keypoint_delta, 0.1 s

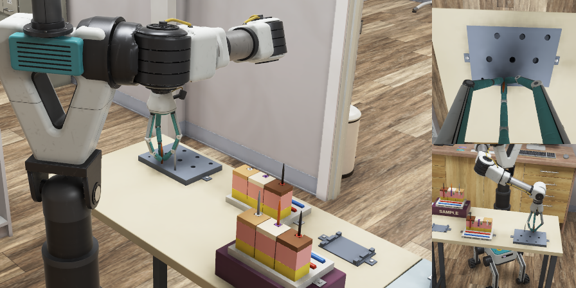R -132 863 1746, 0 100 0, 28 0 -96, 3, tips 0 -8 200, 6 4 200, -7 4 200. Base. Camera 902, 1 42 91, 100 -3 0

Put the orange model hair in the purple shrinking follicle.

R500497500502500495499500504t500503499i495497498m504498498
